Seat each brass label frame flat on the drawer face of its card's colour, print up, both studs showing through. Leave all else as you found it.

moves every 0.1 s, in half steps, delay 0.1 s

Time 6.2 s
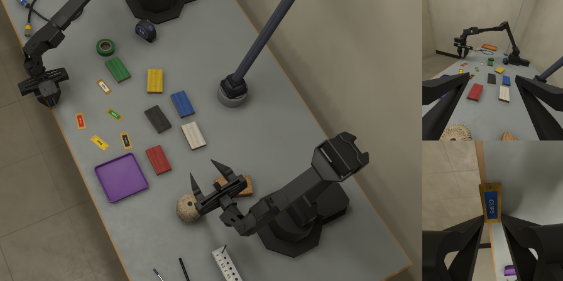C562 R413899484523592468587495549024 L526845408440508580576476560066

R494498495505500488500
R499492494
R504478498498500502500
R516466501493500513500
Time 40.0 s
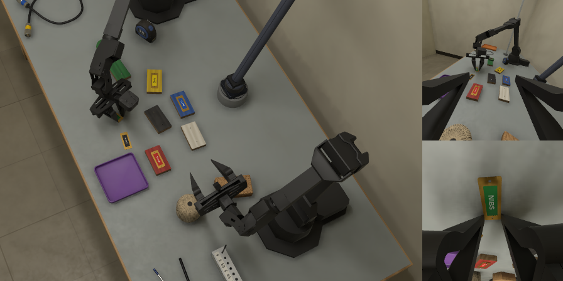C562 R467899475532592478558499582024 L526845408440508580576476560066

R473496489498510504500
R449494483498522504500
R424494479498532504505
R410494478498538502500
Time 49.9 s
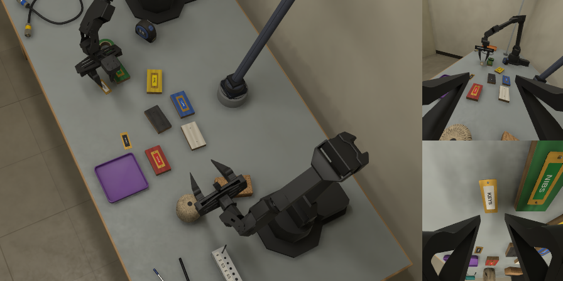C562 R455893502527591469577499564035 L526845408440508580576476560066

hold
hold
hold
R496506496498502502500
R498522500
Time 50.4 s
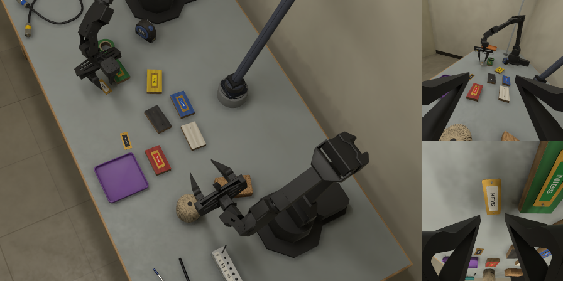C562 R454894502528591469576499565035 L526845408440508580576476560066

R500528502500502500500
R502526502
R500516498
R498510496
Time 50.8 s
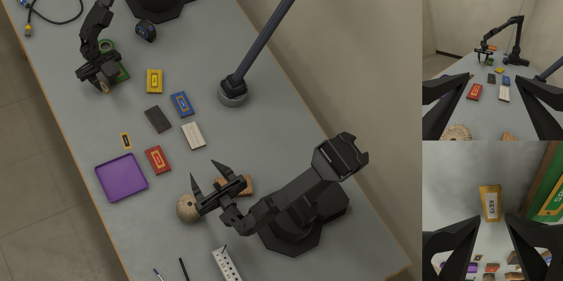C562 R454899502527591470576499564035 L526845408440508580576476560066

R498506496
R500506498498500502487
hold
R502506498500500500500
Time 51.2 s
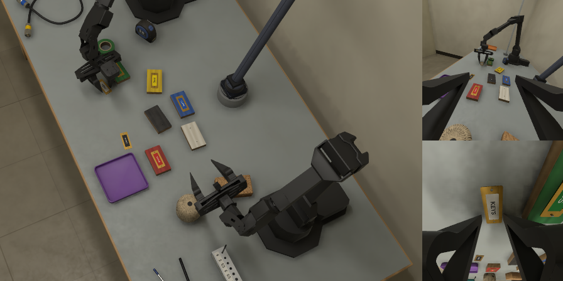C562 R454899502527591469577499564027 L526845408440508580576476560066

R502506500500500500494
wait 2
R500506500502498500505
R487504493502500502500
R470502481500504502500
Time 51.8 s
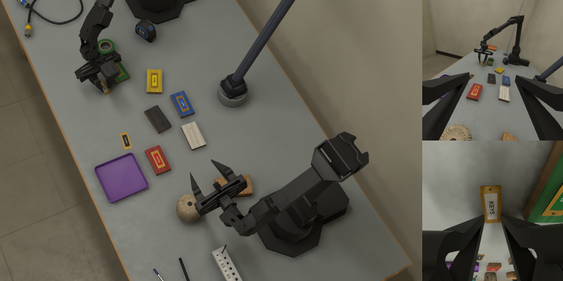C562 R454899501527591468577500563023 L526845408440508580576476560066

R450502471500508502500
R435504468500510500500
R427502465502512500500
R425502463502514500500
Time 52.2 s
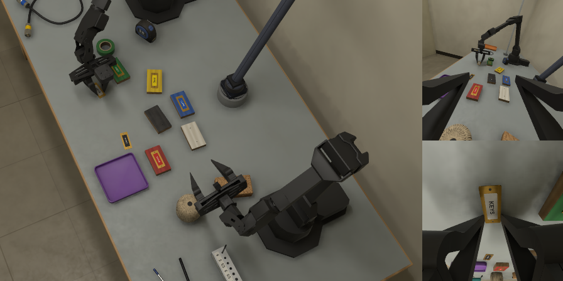C562 R448899497525591466580500560023 L526845408440508580576476560066

R427500461502514500500
R427500459500512500500
R427500459500512502500
R427500459500512502500
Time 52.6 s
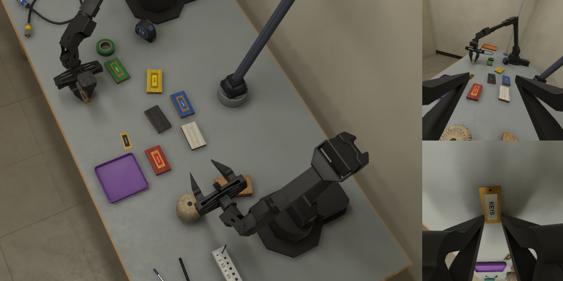C562 R437899491523591465584499554023 L526845408440508580576476560066

R427500461500512502500
R427500461500512500500
R425500463500514500500
R427500467502514500500
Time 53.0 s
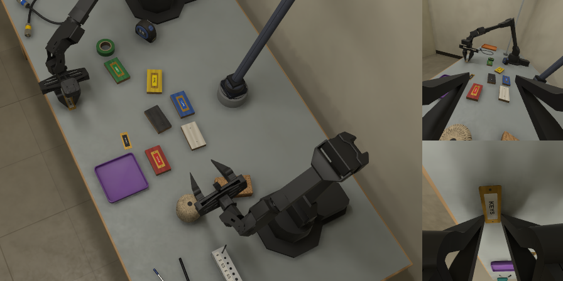C562 R426899484520591463588500547023 L526845408440508580576476560066

R440496474
R457494482500504502510
R475492488500502498500
R487492491501500494500
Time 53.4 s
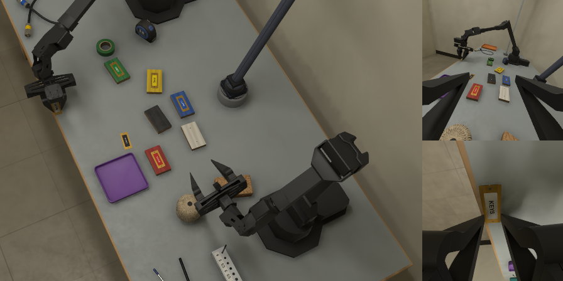C562 R417899479518591463591499541024 L526845408440508580576476560066

R494492495501500492500
R494492495
R494492495498500500492
hold
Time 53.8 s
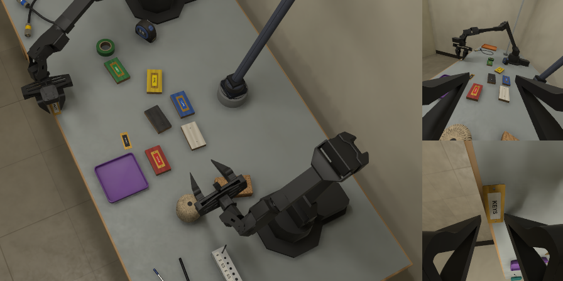C562 R416899479522591464591495541033 L526845408440508580576476560066

hold
hold
R492492495498500502496
hold
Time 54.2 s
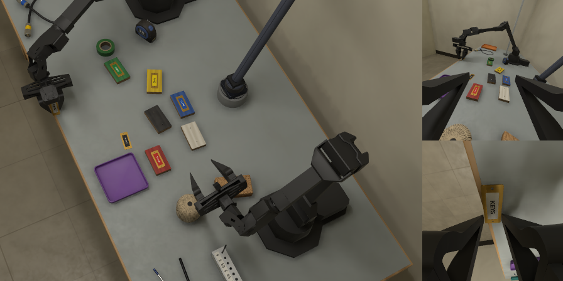C562 R416899479522591464591494541025 L526845408440508580576476560066

R492492495500500498494
R494494495503500488500
R498488498503500490500
R504474500496500504500
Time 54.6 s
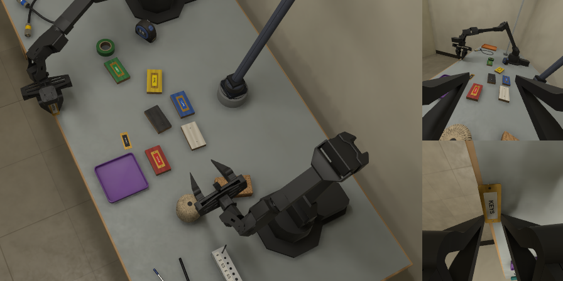C562 R416899478524590465591492542023 L526845408440508580576476560066

R518464504493500515500
R534452503490502519500
R553440497492500517500
R580430485
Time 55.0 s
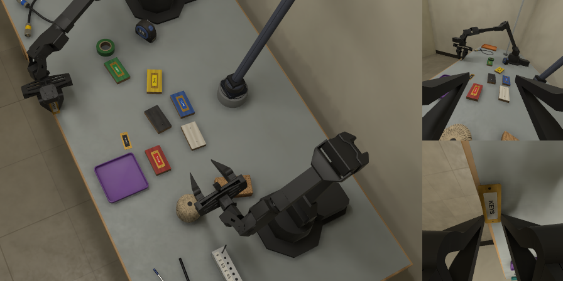C562 R416899480521591464591495540023 L526845408440508580576476560066

R590424478493496507505
R598426479
R606430480
R617434477
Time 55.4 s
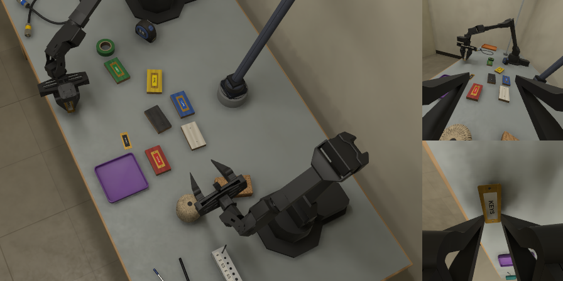C562 R430894479520591465591496541023 L526845408440508580576476560066

R625440471494498503500
R627446472
R627452472494496503500
R627456472
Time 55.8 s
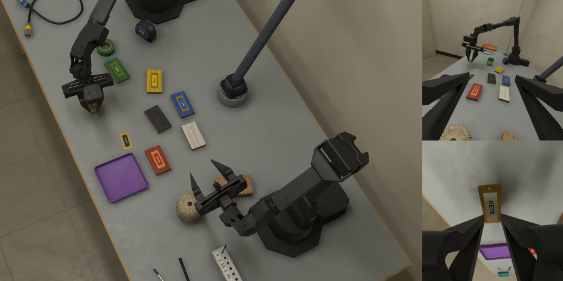C562 R450890476520592465591496541023 L526845408440508580576476560066

R627458470
R627458470492498503500
R625460469
R624466465494498501500
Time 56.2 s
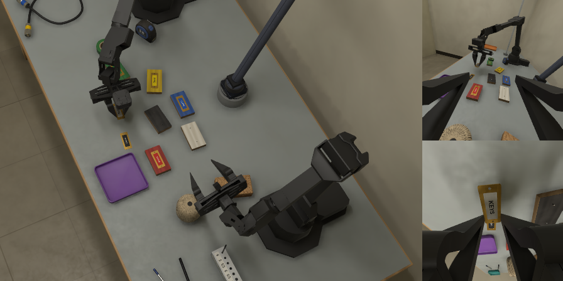C562 R470888472520592466591496541023 L526845408440508580576476560066

R624470463
R624470461
R624478463494496501500
R622486467
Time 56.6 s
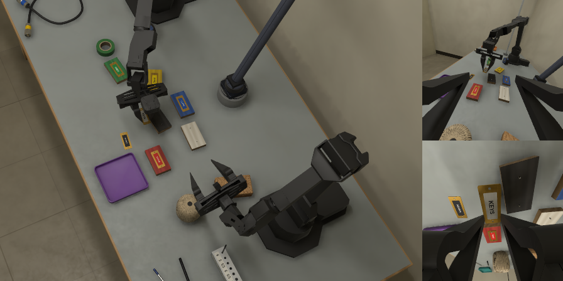C562 R490887468520592466591496541023 L526845408440508580576476560066

R613488468
R603490471496496502500
R591492472
R583494475
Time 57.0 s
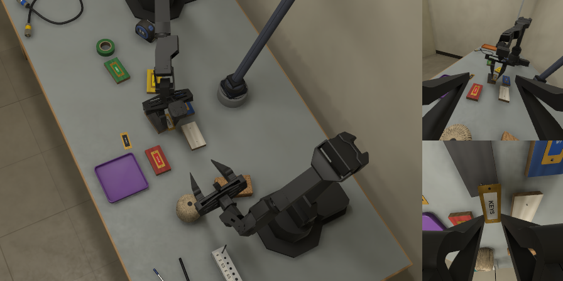C562 R509887464520592467590496543023 L526845408440508580576476560066

R572494479
R564496480496498500500
R554496481
R542498482
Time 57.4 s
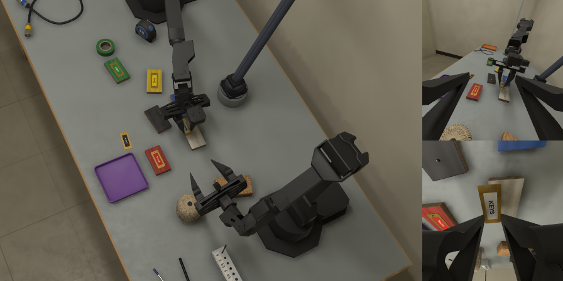C562 R521889462520592467590496543023 L526845408440508580576476560066

R530498483
R515500485
R507496487
hold
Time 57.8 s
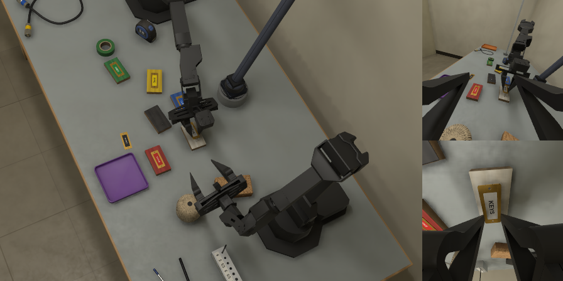C562 R527892461520593468590496544023 L526845408440508580576476560066

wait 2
R505480488
R507478485492502499500
R510478483
hold
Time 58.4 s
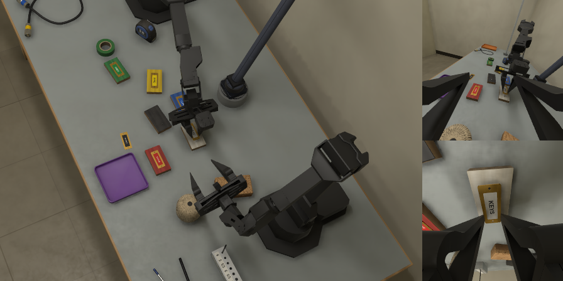C562 R527893460520593468590496544023 L526845408440508580576476560066

hold
R507482487
hold
hold
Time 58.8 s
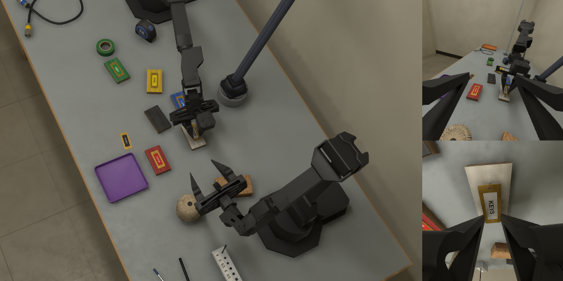C562 R527893460519592467590497543023 L526845408440508580576476560066

R505488490
R505494492496500498500
R505498494
R505500494498500500500
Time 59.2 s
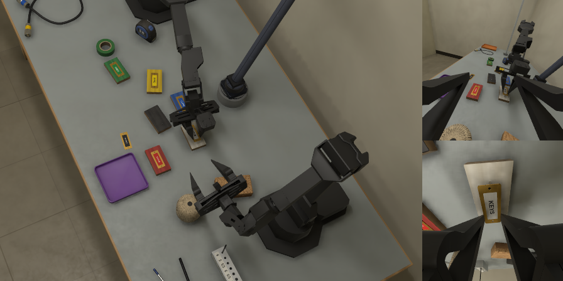C562 R528893459519592466590497543023 L526845408440508580576476560066

R502502496500500500500
R502504496
R503498494
hold
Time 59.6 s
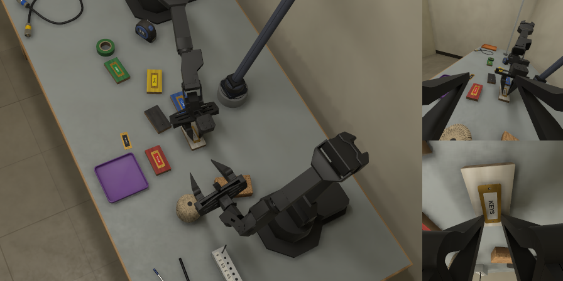C562 R527896460519593468590496543023 L526845408440508580576476560066

hold
R505488492498500500510
R505488492498500500505
R505482492496500500500
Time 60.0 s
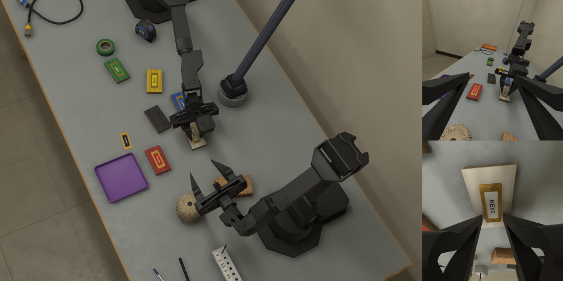C562 R527896459519593468590496543033 L526845408440508580576476560066

R503450488490500497500
R497416484484500497507
R480396478482500496500
R454388474484502497500
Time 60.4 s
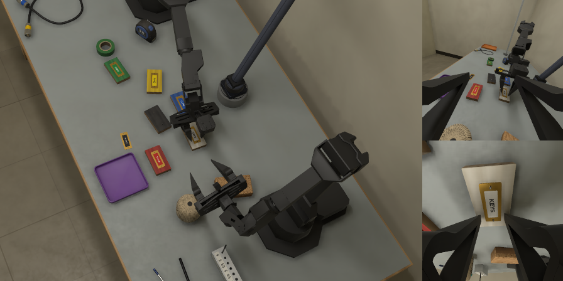C562 R528895459519593467590497543035 L526845408440508580576476560066

R419402468486504497500
R388424468490508497500
R370448470492508497500
R368466472494508497500
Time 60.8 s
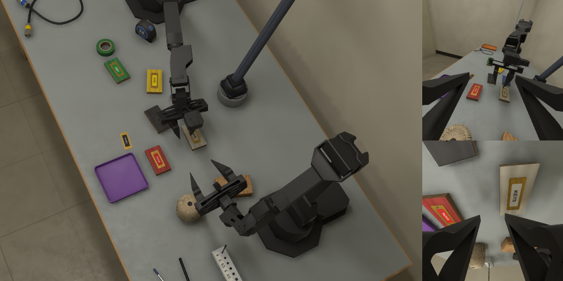C562 R516888457519592466591497542035 L526845408440508580576476560066

R376474475494506497500
R384480475496506498500
R396492478
R403494481498506500500
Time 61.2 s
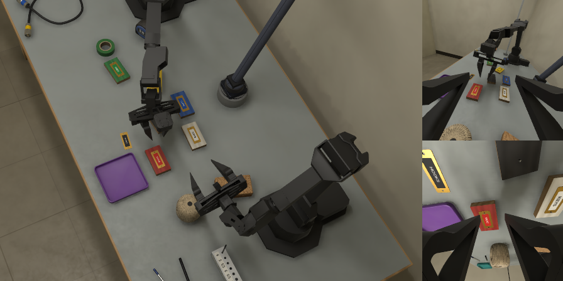C562 R495887454519592465592496540035 L526845408440508580576476560066

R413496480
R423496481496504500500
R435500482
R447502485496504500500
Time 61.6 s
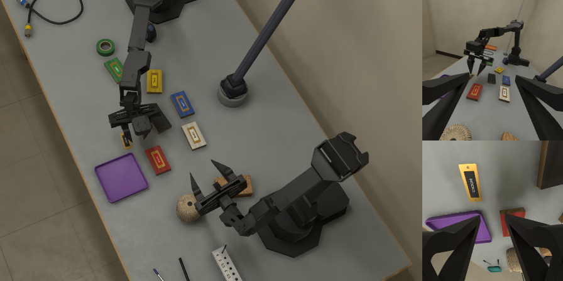C562 R481890452518592465593496538035 L526845408440508580576476560066

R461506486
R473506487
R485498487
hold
